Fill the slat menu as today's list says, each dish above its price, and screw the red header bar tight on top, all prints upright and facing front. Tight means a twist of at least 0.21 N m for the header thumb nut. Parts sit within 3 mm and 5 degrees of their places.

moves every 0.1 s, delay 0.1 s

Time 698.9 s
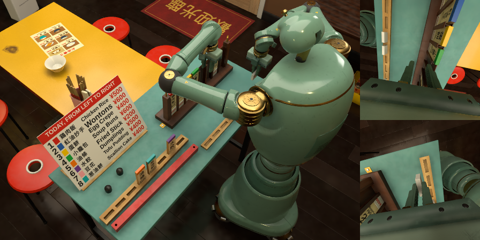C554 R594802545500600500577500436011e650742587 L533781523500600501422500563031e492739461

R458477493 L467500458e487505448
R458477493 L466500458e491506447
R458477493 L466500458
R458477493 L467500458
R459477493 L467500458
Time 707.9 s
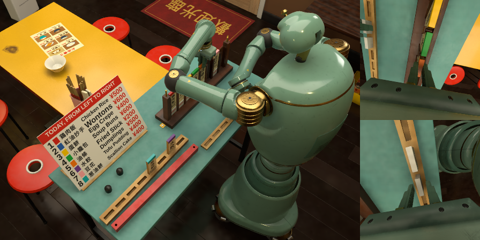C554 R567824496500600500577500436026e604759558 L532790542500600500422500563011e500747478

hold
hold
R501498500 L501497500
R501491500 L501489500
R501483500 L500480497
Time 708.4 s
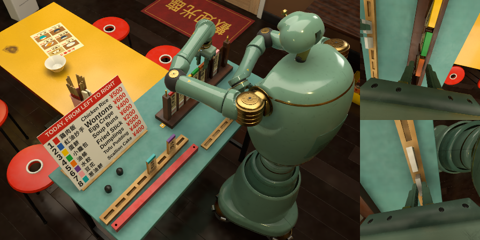C554 R567822496500600500577500436011e604758558 L532789542500600500422500563031e500746478

R502479503 L497479484
R504479507 L494484469
R506478511 L492491458
R508476516e511487515 L491498451e481500458
R510477526e519487521 L489500449e483503454
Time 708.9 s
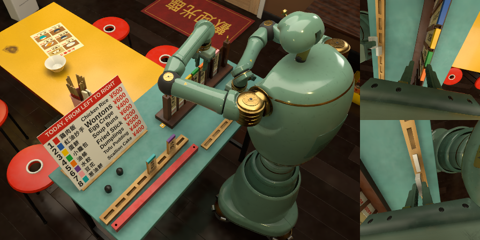C554 R570810502500600500577500436011e607751564 L529782524500600501422500563031e493741463

R510479535 L487501449
R502476538 L485501449
R492472538 L483501450
R482470535 L480500450
R476470532 L477500451
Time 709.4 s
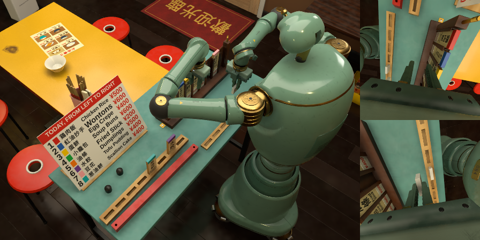C554 R568796521500600500577500436011e618739574 L520782497500600501422499563031e488741433

R474469531 L477501451
R473469531 L477501451
R472471530 L477501452
R471473532 L477502451
R470480534501499500500e491489491 L477506452
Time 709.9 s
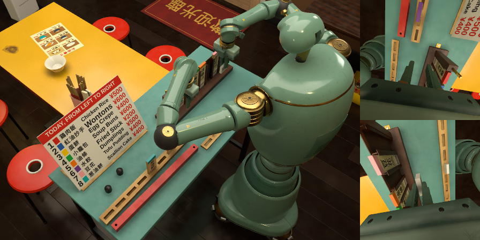C554 R552779538500600499577499436011e617726572 L507783471500600500422500563031e497739399

R470488534 L477510454
R474495530 L478518457
R480499523 L480524462
R489501513 L485526472
L490524482
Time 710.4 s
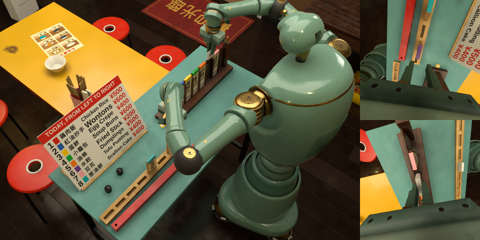C554 R540776552501600499578499437011e611724566 L496793449500600500422500563031e513734379

R500501501 L495514492
L500503498500500500500
hold
hold
L500500500
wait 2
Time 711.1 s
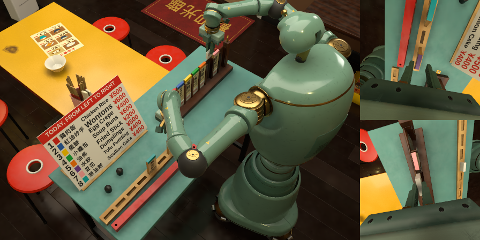C554 R540776552500600500578500437011e610725566 L495797447500600500422500563031e515734378

R500500499
hold
hold
hold
R501509499 L502506499
R501519498 L503512499500499500500
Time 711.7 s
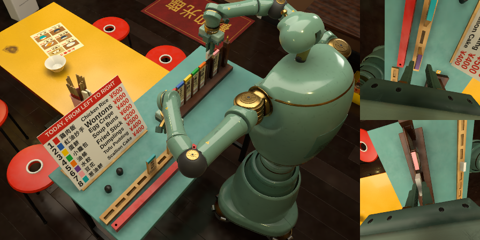C554 R539777552500600500578500437011e610726566 L495798447500600500422500563031e515734378

R500521499499500500500 L502513499
R500520500 L502512499
R501519500 L501511499
R501518499500500500500 L501509499
R500511499 L500505500
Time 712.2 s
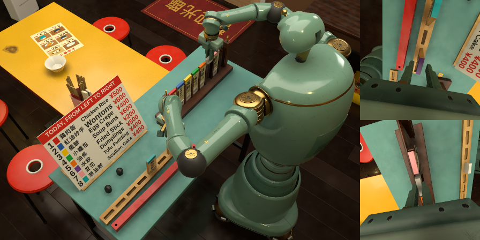C554 R539788552500600499577499437011e610732567 L496805447500600500422500562031e514734378

hold
hold
R500499499500500500520 L500500499500500500469
hold
hold
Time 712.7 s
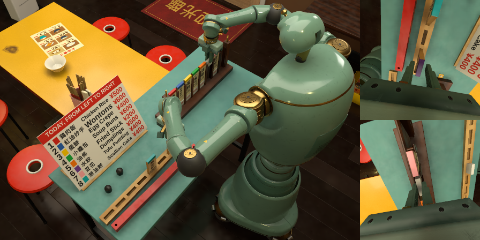C554 R539790552501600499577499437030e610733567 L496806447500600500422500562011e514734378

hold
R501498500 L501497500
R501489500 L501488500
R502480498 L500476501
R510480488 L495465504e499502500
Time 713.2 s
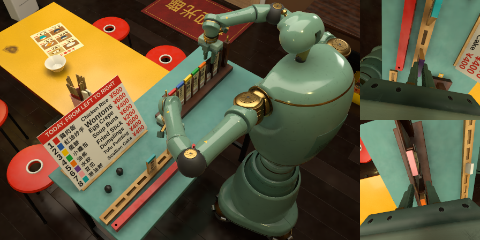C554 R539787552501600499577499437031e610730567 L496802447500600500422500562011e515734378

R519485476 L491458508
R527497468 L490454514
R531508464e512510511 L494456519
R532516463 L504462527500500500500
R531521463 L513469535
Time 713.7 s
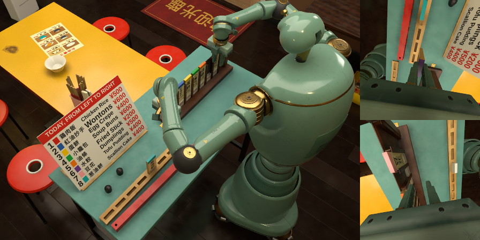C554 R552785537500600500577500437031e616731572 L492779454500600500422500562011e507735386

R531524463 L521479540
R531525465500500500500 L526487542
R531525465 L529491543
R530526466 L529492542e480498551
R527531469499499500500 L530491542e485488551
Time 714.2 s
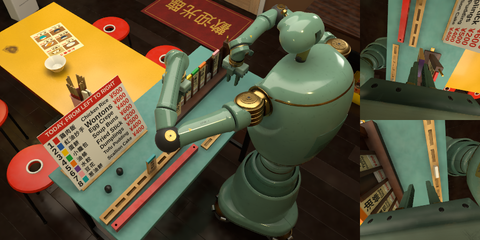C554 R570798518500600501577500437031e616742572 L505770476500600499422500562011e492738412

R522535475e496530494 L529490541e489486550
R514535484e498529495 L529491542501501499500e493484550
R506530493 L529492542e498483550
R502516498 L529491542
L530491542
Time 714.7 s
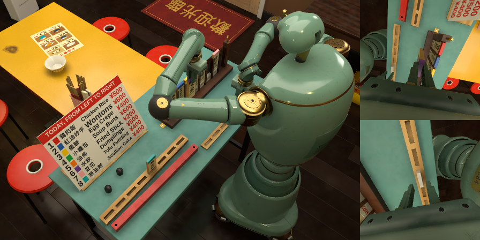C554 R578816509500600500578500437031e615754570 L521765499500600499422501563011e489729441

L529492541
L529492541
L529491541
L529491542e520493547
L527492543e522496544
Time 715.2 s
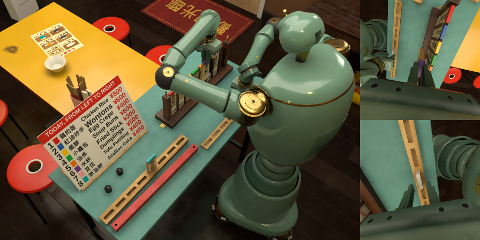C554 R578816509500600500578500437031e615754570 L536760522500600499422501563011e497723468

L524493544e524496540
L514495545e525499537
L503497546
L493500540
L488501529
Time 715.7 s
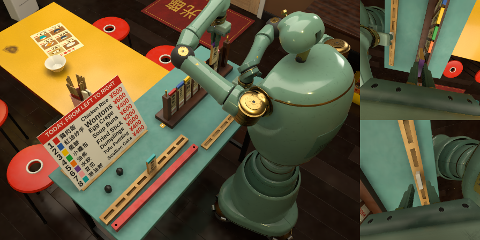C554 R578816509500600500578500437031e615754570 L544758547501600499422502563011e510722488

L491501515
hold
hold
hold
R500504500 L499512500
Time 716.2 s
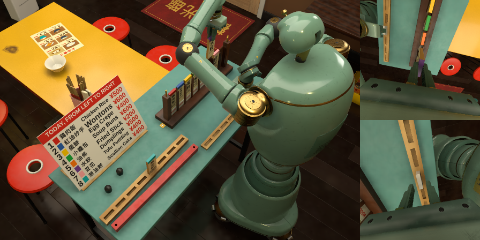C554 R578816509500600500578500437031e615754570 L541758553501600500422501563011e511723489

R500509500500501500500 L499525500499501501500
R500510500 L500531500
R500509500500501500500 L500532500e497527501
R500508499 L500539499e496534499
R500508499 L500546499e497537499
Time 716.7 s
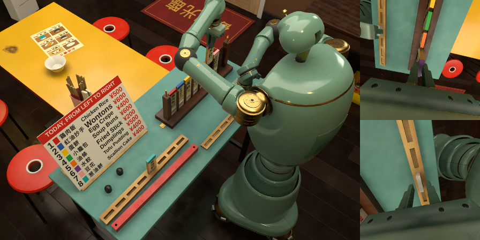C554 R577821509500600500577500436031e616757569 L541773553500600499423501563011e509736490

R501507500 L500543500
R501506500 L501533500
L501517499
L500505499
hold
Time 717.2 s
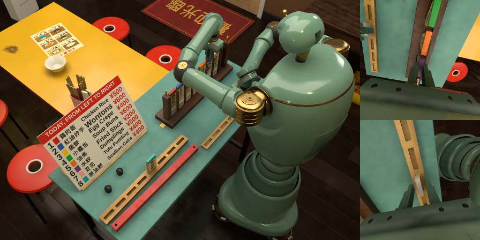C554 R578824509500600500577500436031e616759569 L541790553500600499423501563011e509748489

R500500500500500500469 L500499500500500500520
hold
hold
hold
R500499500 L501498499
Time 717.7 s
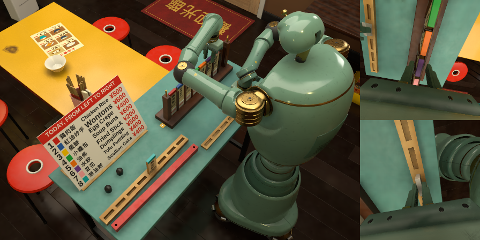C554 R577824509500600500577500436011e616759569 L541790553500600499423501563031e509747489

R500493500 L501489499
R500487499 L500480497
R501487499 L497479485
R500488500 L494483470
R498487502 L491491458
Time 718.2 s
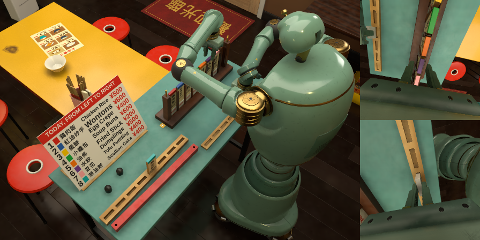C554 R577819509500600500577500436011e615755570 L540782546500600500423500563031e504741484

R498485504 L490498451
R498484505 L489500449e476501459
R497483506 L487500449e479502457
R496482509 L484501450e481501454
R496481514 L481501451e483501450
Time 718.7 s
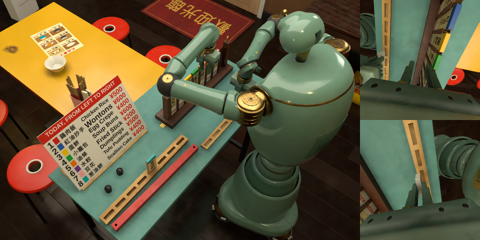C554 R576809512500600500577500436011e616749572 L533782519500600500423500563031e492741461

R496479522 L477501453e487501448
R495477529 L475500454e491501446
R494476535 L474500454
R493475539501500500500 L474500455
R493473542 L473500454
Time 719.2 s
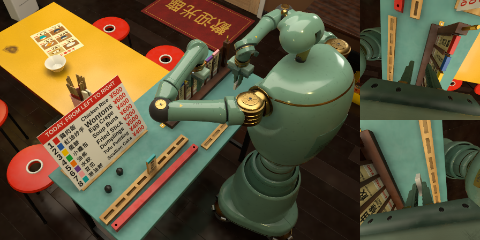C554 R572797529500600500577500436011e625738578 L519782494500600500423500563031e488741430

R493473543 L473500454
R493474542 L474500454
R493474542 L474500454
R492474542e510486502 L473501454
R490476543e506487500 L473500454
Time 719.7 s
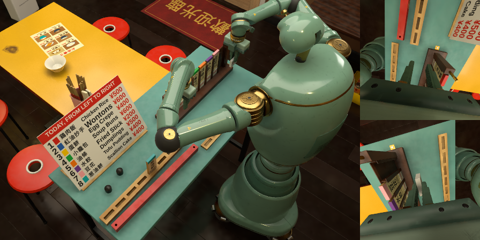C554 R568782553500600500577500436011e634728582 L504782469500600500423500563031e498738397

R485482543 L474500455500499500500
R481488542 L474500455
R480495534 L474501455
R483499526 L474502455
R490500514 L474506456e526501478
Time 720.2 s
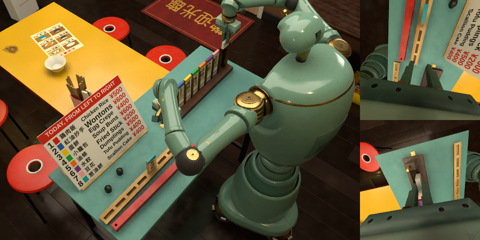C554 R558776573500600499577499436011e630724579 L489783444500600501422500563031e516733376

L474510456e523505482
L476517459e518506487
L478524464e513506491
L483527474e507507495
L489525484e503507498
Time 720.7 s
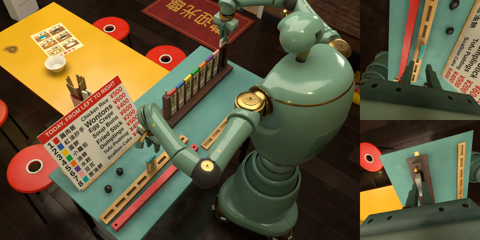C554 R557776574500600500577500436011e630724579 L477793424500600500422500563031e525736370

L495514493e502504499
hold
hold
hold
L501500500
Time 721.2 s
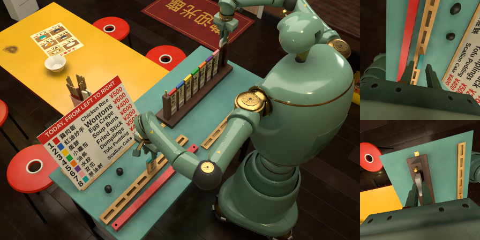C554 R557776574500600500577500436011e629724579 L475797422500600500422500563031e526737369

hold
R501505500 L500503501
R501515500500499500500 L499509501
R501521501 L499513500
R501521501 L499513500
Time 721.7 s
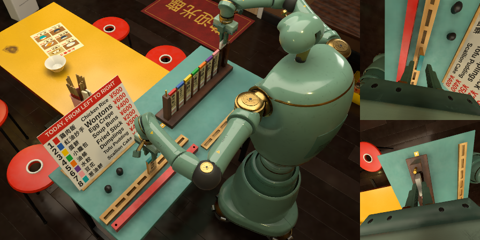C554 R557782574500600500578500437011e629727580 L475801422500600500422500563031e525738370

R501519500 L500512500
R501519499 L501511500500500500500
R500515499 L501508500
hold
hold
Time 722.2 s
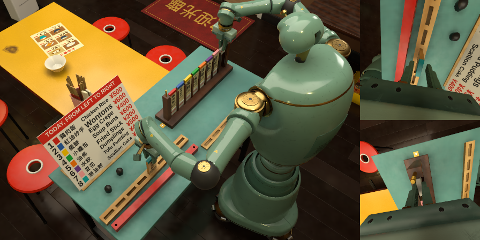C554 R557790574500600500578500437011e629732580 L475806422500600500422500563031e525738370

R501499500500500500520 L500499499500500500469
hold
hold
L501500500
R500498500 L501498500
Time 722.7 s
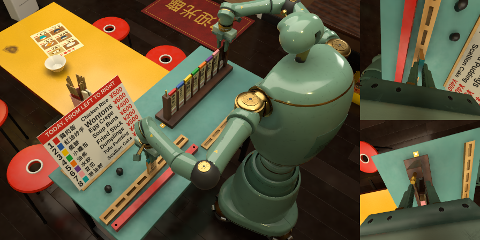C554 R557790574500600500577500437031e630732580 L475806422500600500422500563011e525738370

R500489500 L501488500
R502477500 L499476501e501499499
R508466502 L494463504e495497503
R515459505500500500513 L490455509e488494508
R524459509 L491452516
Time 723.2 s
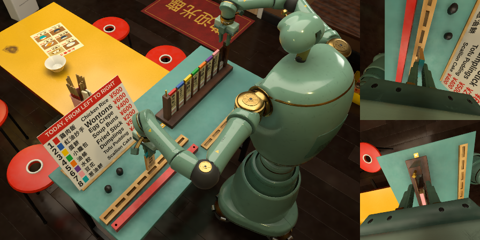C554 R561776575499600500578501437044e633723580 L473790424500600500422500563011e523737371

R533463512 L496453523
R539467513 L508462532
R541470514 L520474539
R543473515 L527485542
R544475515 L530491543e480504519
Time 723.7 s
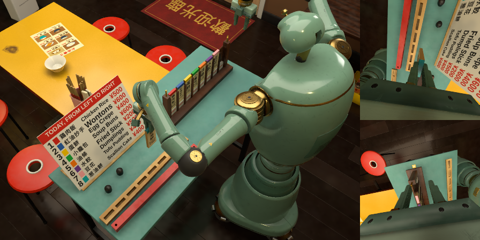C554 R581758583499600500578501437044e654713583 L479773442500600500422500563011e512732380

R545476515 L532494544e477508524
R544478515 L533494545
R538484513500499499500 L533494545
R529492510 L533494544
R516497506 L533495544
